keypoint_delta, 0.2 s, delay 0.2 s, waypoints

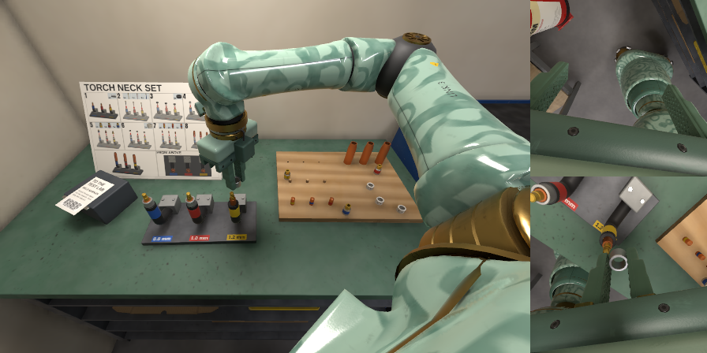R -63 324 327, 1 100 0, 58 -1 82, 20. L -409 216 -46, 0 100 0, 77 0 64, 110. Base. Head -40 44. Camera 514, 0 69 72, 100 0 0

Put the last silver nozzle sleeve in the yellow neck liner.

R490504489511500514489500482 L500499500 B500500500 E501500
